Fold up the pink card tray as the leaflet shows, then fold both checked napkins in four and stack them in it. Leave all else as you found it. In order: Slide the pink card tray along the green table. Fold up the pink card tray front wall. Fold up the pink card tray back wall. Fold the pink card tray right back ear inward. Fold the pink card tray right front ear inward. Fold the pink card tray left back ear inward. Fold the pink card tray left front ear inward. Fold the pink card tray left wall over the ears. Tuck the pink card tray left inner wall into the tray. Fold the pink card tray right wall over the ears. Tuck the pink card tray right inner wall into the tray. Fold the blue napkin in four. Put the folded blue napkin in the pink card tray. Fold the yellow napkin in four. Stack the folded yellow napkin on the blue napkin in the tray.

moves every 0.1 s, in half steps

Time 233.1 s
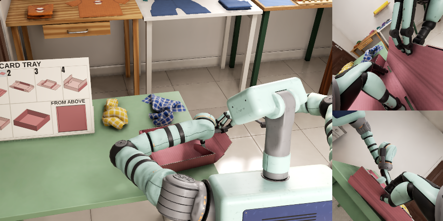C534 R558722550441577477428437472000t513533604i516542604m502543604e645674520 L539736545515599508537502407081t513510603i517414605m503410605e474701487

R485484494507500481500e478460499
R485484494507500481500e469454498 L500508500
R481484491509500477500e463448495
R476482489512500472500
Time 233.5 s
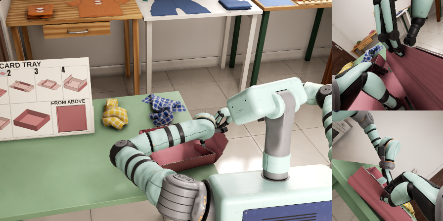C534 R555720549456588483417453468000t513533604i517542604m503543605e639663519 L539736546515599508537502407081t513510603i517414605m503410605e474701487

R485486492509500479500
L502510498m501499501
hold
Lm500500501
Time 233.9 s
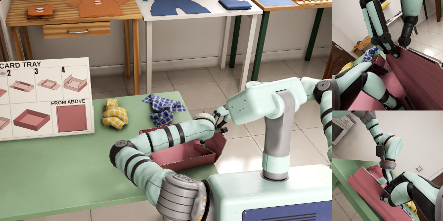C534 R553719548463592486414460467000t513533604i517542604m503543605e636658518 L539736546515599508537502407081t513510603i517414605m504410605e474701487

hold
hold
R500498498 L500490498m500500502
R500500498 L498472498
L498460498m500501501
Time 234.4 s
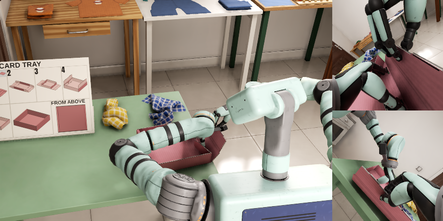C534 R553719549462592486415460467000t514532604i517542604m503542604e636658519 L539734546516599507536501407081t513510603i517414605m504409606e474699487

L499454496
L499452496m500501499
L495458495
L485470492m500500499
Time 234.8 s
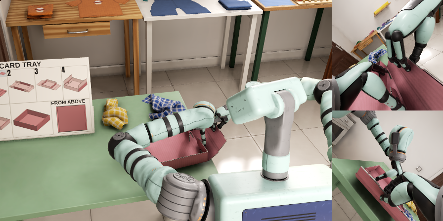C534 R553719548462591486415460467000t514532604i517542604m503542604e636658518 L538725545516598506536500407081t513510603i517414605m504411606e473693488

Rt502527486i499484492m501494497 L474482489
L468488486
L466490485
L461500483498500502500
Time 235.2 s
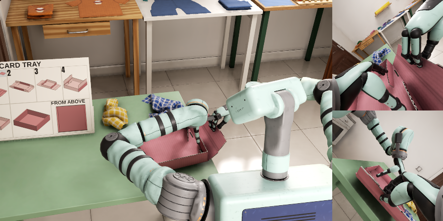C534 R553719548462591486415460467000t514532604i517542605m504542604e636658518 L531722543516598506536500407081t513510603i518414605m504411605e467691484

L455512480497500506500
L453518478495502507500
R502498498 L453518478493502507500
L451516479493500509500
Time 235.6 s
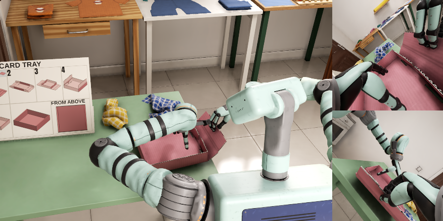C534 R553719548462591486415460467000t514532604i517542605m504542604e636658518 L520726539512599503535498407081t513510603i518414605m504410605e460691477

L455516480495500509500
L470524486
L484530490
L491530493
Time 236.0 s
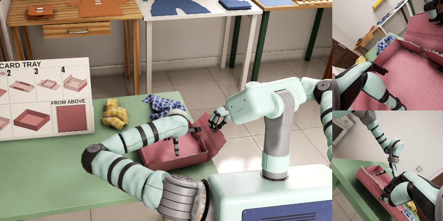C534 R553719548462591486415460467000t514532604i517542605m504542604e636658518 L513732536508600501535498407081t513510603i518414605m504410605e456693471

L493528495
L495516497
L499506496
hold
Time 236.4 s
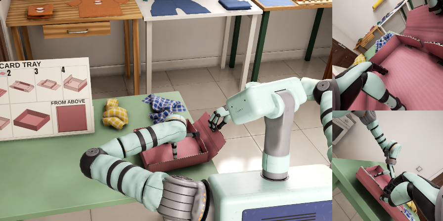C534 R553719548462592486415460467000t514532604i517542605m504542604e636658519 L512735535508600502535499406081t513510603i518414605m505410605e455695470

Lm498500501
hold
L500508498
L500512498m497500501
L500512498
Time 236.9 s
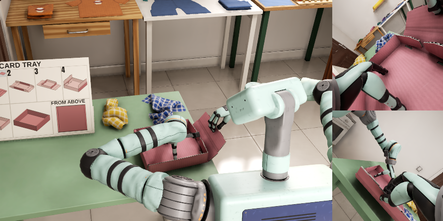C534 R553720548462592486415460467000t514532604i518542605m504542604e636658519 L512735535507600502535500406081t513510603i518414605m505410605e455695470

L500514498
hold
L500514498
L500514498m496500501
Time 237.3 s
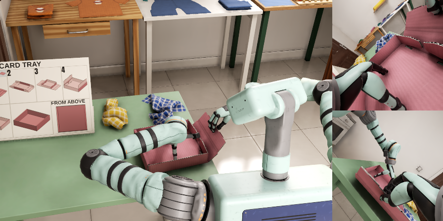C534 R553720548462592486415460467000t514532604i518542605m504542605e636659519 L512736535507600503535501406081t513510603i518414605m504410605e455696470

L500516498
hold
hold
hold
R493496495500510502500t501523489i499486493m500496498 Lm496500502
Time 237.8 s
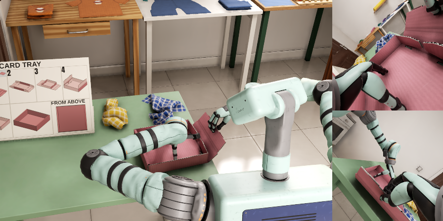C534 R553720548462592486415460467000t514532604i518542605m504542605e636659519 L512736535507600504535501406081t513510603i518414605m504411605e455696470

R483500492498516502500t500520491i499489494m500497498 L498516498
R483494492500510500500t500518492i499490495m500498499
R483488492502504498500t500516493i500491496 L497514496
R483488494501502496500t501514494i501491496
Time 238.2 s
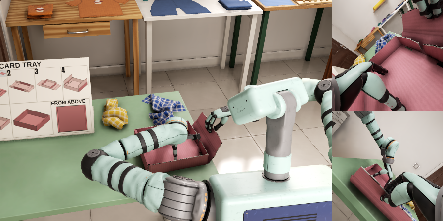C534 R550720547461591489412459474000t512533604i516543604m504544605e636657518 L512736535507600504535501406081t513510603i518414605m503410605e455696470

R483490494501500496500t501513495 L498516498
R481490495501500496500i500493497m499498499
R481492495501500496500t501513495i498495498
R483492494501500496500
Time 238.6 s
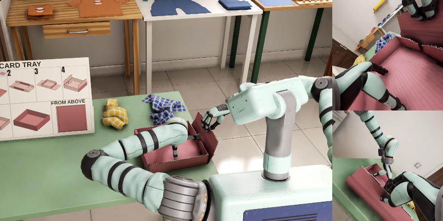C534 R546718546464593490411463474000t513532604i519543605m503544605e632655518 L512736535506600504535502406081t513510603i518414605m503410605e455697470

R483492494501500496500t501512496m500499500
R481494495499500496500i499493497
R481494495e475490495
R481494495502500498500t501511496m501498499
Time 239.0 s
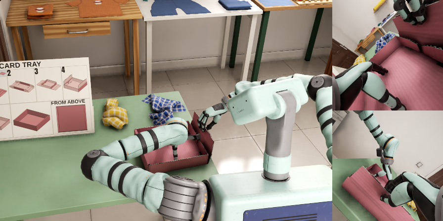C534 R543717545466594490410465474000t513532604i517543605m503545606e628653517 L512736535506600504535502406081t513510603i518414605m503410605e455697470

R481496495
Lm498502502
R496496499
hold
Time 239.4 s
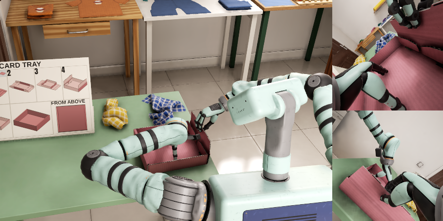C534 R541717544467594491410466474000t513532604i517544605m504544606e626652516 L512736535506600504535502406081t513510603i518414605m502409605e455697470

hold
R492496497t500505498i500496498 Lm499503502
R485492496t500499500i500499500m500499500
R481492495i500501500m500501500 Lm500504502
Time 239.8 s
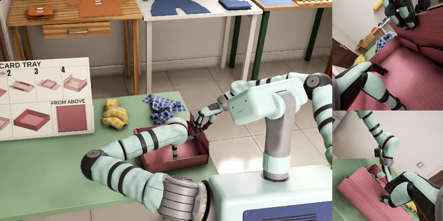C534 R539716544467594491410466473002t513529605i517544605m504544606e625651516 L512736535506600504535502406081t513510603i518414605m503409605e455697470

R479492493t500500499i500502500m500503500
R479496495t500500499i500503500m500504500
R481498495t500500499i500504500m500504500 L498516498
R483500496t500500499i500504500m500504500 Lm500505502
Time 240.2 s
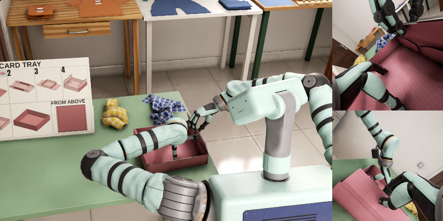C534 R535716543467594491410466473011t512524605i517547605m504548606e622651516 L512736535506600504535502406081t513510603i518413605m503409605e455697470

R483500496
R483502494
R483506494t500505499
R483508496t501507499 L500518498
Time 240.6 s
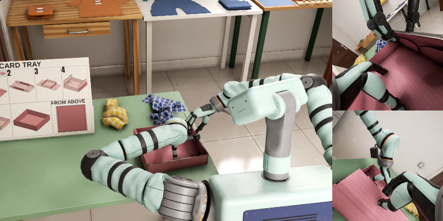C534 R532716542467594491410466473016t512522605i517549605m504551606e619652516 L512737535506600504535502407081t513510603i518413605m503409605e455697470

R483510496t501508499 Lm499505502
R483512494t500509498
R485514496t501510498 Lm499506502
R487516496t501511498
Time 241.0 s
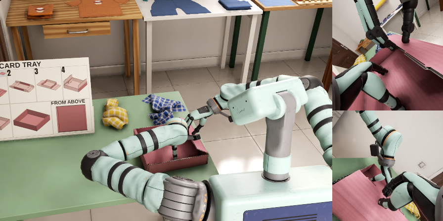C534 R529719541467594491410466473013t513524604i517549605m504551606e617654516 L512737535506600504535502407081t513510603i518413605m503409605e455697470

R489516495t501510498 Lm500506502
R492510497t501508498 L500516498
hold
Rt500502499 Lm499507502
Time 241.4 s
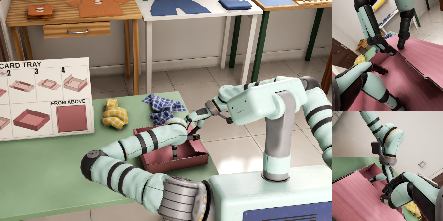C534 R528720541467594491410466473005t513532603i517549605m504551606e616655516 L512737535506600504535502407081t513510603i518413605m504410605e455697470

hold
R500502500t500499501 Lm499507503
Rt499498501
R500504500500500498500t499497501
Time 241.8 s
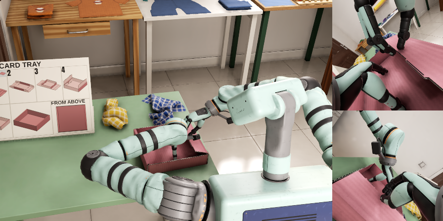C534 R528720541467594491410466474005t513532603i517549605m504551606e616655516 L512737535506600504535502406081t513511603i518413605m504409605e455697470

R500508502t499496501
R501512506501500496500t499494502
R503514506501500496500t499493502 Lm499508503
R503514504501500494500t499492502 L500518498
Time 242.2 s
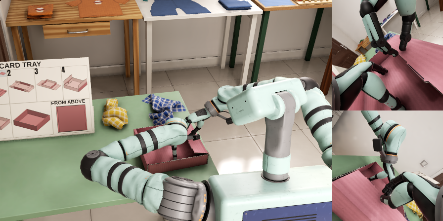C534 R528722541470595491409469473006t513532603i517549605m504551606e615655516 L512737535506600504535502406081t513511603i518413605m504410605e455697470

R504512501503500490500t499492502
R506510501506500485500t499491502
R508510503507500481500t499491502 Lm499508503
R508508503507500477500t499491502
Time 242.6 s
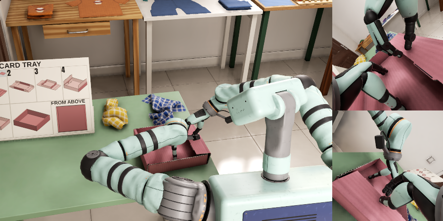C534 R530724542482598495406481472010t512528604i517549605m504551606e611652514 L512737535506600505535502406081t513511603i518413605m504410605e455697470

R506508503507500475500t499492501
R505508503507500475500t499493501 Lm498509502
R505508503508500473500
R504508501509500475500
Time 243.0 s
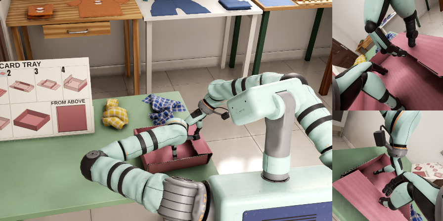C534 R531724542501600500404501472011t512526604i517549605m504551606e602648509 L512737535506600505535502406081t513511603i518413605m504410605e455697470

R502506502506500485500
Rt500494501
R504506501500500498500t500495501
Lm498509503
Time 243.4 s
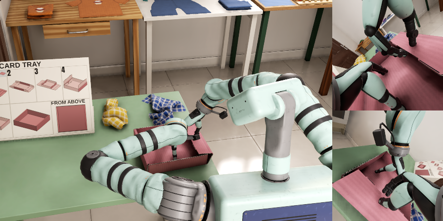C534 R531724542505600502404506472012t512525604i517549605m504551606e599647507 L512737535506600505535502406081t513511603i518413605m504410605e455697470

Rt500496501
hold
R502504502498500502500
R504504501495500511500t500497501
R504502501493500521500 Lm498510503
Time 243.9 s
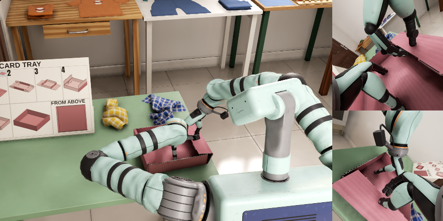C534 R531724542502600501404502472013t512525604i517549605m504551606e601648508 L512737535506600505535502406081t513511603i518413605m504410605e455697470

R506502503491500525500
R504504501492500527500t501499501 Lm497510503
R504506501492498527500
R504506501491498525500t501500500
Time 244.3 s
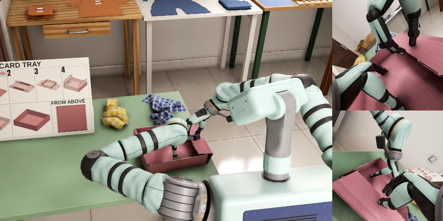C534 R532723542480598495406479472013t512524605i517549605m504551606e611651514 L512737535506600505535502406081t513511603i518413605m503410605e455697470

R500508502494500515500t501501500
R498508500
Rt500501500 Lm499511502
hold
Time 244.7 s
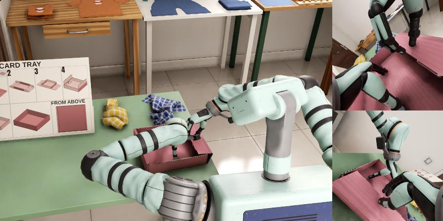C534 R532723542476597493407475473013t513525605i517549605m504551606e614653515 L512737535506600505535502406081t513511603i518413605m503410605e455697470

Rt501502499
Lm499511503
Ri500487494m500486492
hold
Ri500489494m501489492
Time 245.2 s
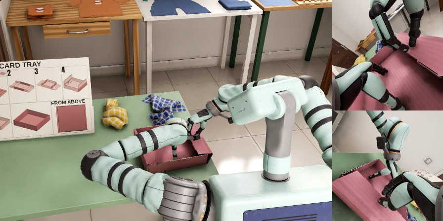C534 R532723542476597493407475473004t513526604i518542602m503543602e614653515 L512737535506600505535502406081t513511603i518413605m503410605e455697470

Lm499511503
hold
hold
Lm500511502
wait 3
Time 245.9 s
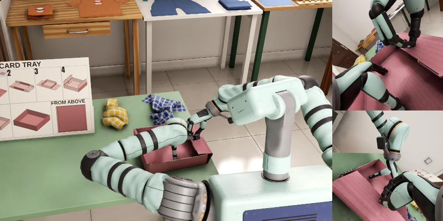C534 R531723542476597493407475472000t513526604i518536598m504536596e614653515 L512737535506600505535502406081t513511603i518412605m504410605e455697470

R496508499502500488500 Lm499511503
R492508497507500475500
R489508495510500470500i499499499
R492510497510500470500
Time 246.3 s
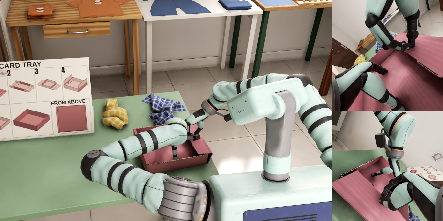C534 R531724542491600498405491472000t513526604i517535598m504536596e606650511 L512737535506600505535502406081t513511603i518412605m504410605e455697470

R494508499508500471500
R494508499509500475500
R496506499506500485500
Rt500501500
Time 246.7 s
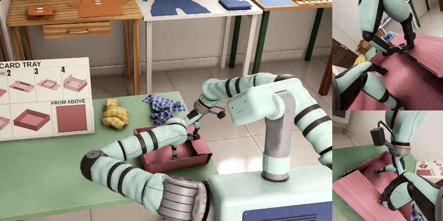C534 R530725542508600503405509472000t513525604i517535597m504536596e597648506 L512737535506600505535502406081t513511603i518412605m504410605e455697470

hold
hold
Rt498486500 Lm498511503
Rt496475501
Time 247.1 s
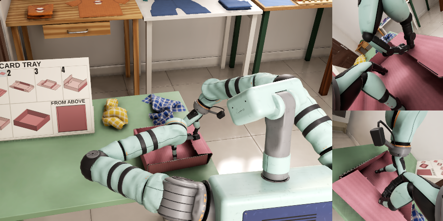C534 R530725542509600503405509472000t513525604i517535597m504536596e596648506 L512737535506600505535502406081t513511603i518412605m504410605e455697470

R502504502t495473500
Rt495474497
Rt495478495
Rt496482493
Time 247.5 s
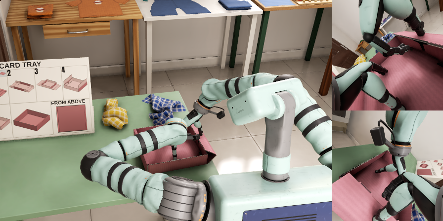C534 R530725542509600503405509472033t507490602i517535597m504536596e597648506 L512737535506600505535502406081t513511603i518412605m504410605e455697470

Rt501483492
Rt505491495
Rt508503502
Rt507516507
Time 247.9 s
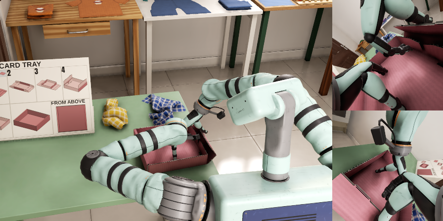C534 R530725542509600503405509472047t510476596i517535597m504536596e597648506 L512737535506600505535502406081t513511603i518412605m504410605e455697470

Rt506519508 Lm498511502
Rt508513505
Rt506505501
hold
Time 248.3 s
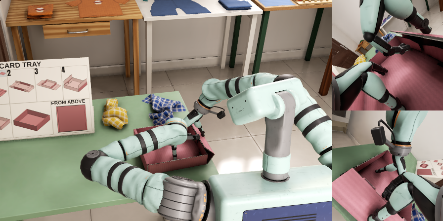C534 R530725542509600503405509472033t517489603i517535597m504536596e597648506 L512737536506600505535502406081t513511603i518412605m503411605e455697470

Rt502503501i501503502m500502501
R502492500497500510500t496527502i501529508m499527509 Lm498511503
R506480503491500523500t496532501i501528508
R511478505488500532500t496532498i500524505
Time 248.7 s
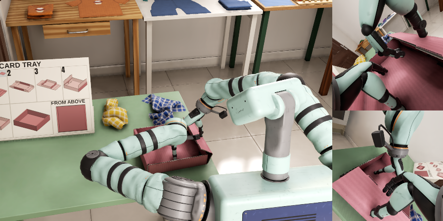C534 R530724542503600502404504471038t516499605i518550603m504550602e601647508 L512737535506600505535502406081t513511603i518412605m503410605e455697470

R513484506489502536500t496522495m500510501
R515486506489500536500i500504500
R515488504487500536500t498506498m500503500
R515490504487500536500t499500500
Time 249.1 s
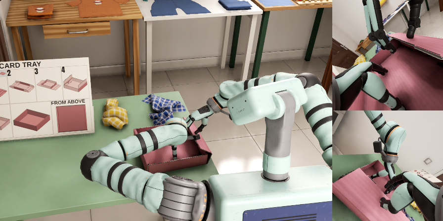C534 R533720543474596493408473473027t511526601i518566606m503566605e616652515 L512737535506600505535502406081t513511603i518412605m503410605e455697470

R517492506489500536500t500496502
R517494506489500536500t501493503
R515496506489498536500t501492503
R515498506489500536500t501492502
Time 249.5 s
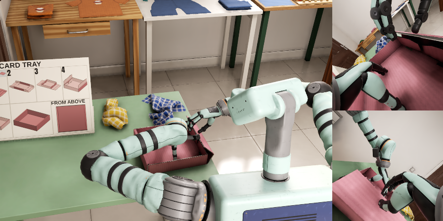C534 R536718544449585485419447476033t511520603i518566606m503566605e629662520 L512737535506600505535502406081t513511603i518412605m503410605e455697469

R515500504489500536500t501492501
R515502504487500536500t501493501
R515504506487500536500t501494501e519568505 Lm499511503
R513506504489500536500t501495501
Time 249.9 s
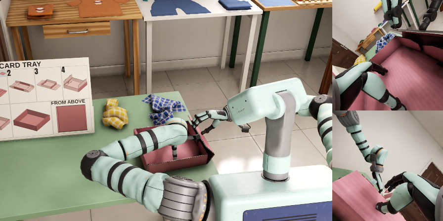C534 R539717545428566479436425481041t512513605i518566606m503566605e637676522 L512737535506600505535502406081t513511603i518412605m503410605e455697469

R510506503489500536500
R510508503489498536500
R508506503489498536500t501498500
R500506500492500527500
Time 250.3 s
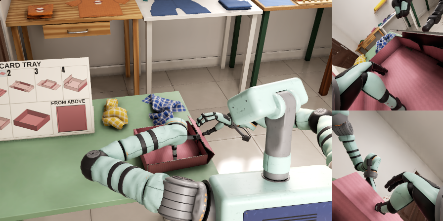C534 R541717545414543474459410487042t513511605i518566606m503566605e639690521 L512736535506600505535502406081t513511603i518412605m503410605e455697469

R489506495 Lm499511502
R485508494
R485510494t500497499
R489508495
